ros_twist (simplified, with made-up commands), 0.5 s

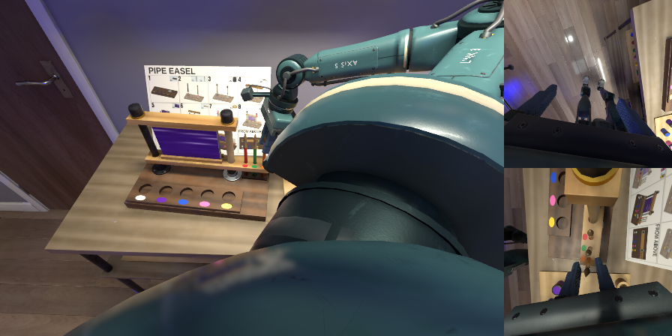R 304 -470 171, 18 19 -97, 71 -70 0, 27. L 376 180 337, 0 0 -100, 0 -100 0, 110. Base. Head -56 48. Camera 74 -65 593, 37 -55 -75, -83 -56 0

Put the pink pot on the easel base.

right_twist: {linear: {x: -0.049, y: -0.013, z: 0.125}, angular: {x: -0.01, y: 0.01, z: -0.07}}
right_gripper: {position: 0.052}
left_twist: {linear: {x: 0.000, y: 0.000, z: 0.000}, angular: {x: 0.00, y: 0.00, z: 0.00}}
left_gripper: {position: 0.110}
cmd_vel: {linear: {x: 0.000, y: 0.000}, angular: {z: 0.000}}
head: {pan: 0.00, tilt: 0.00}
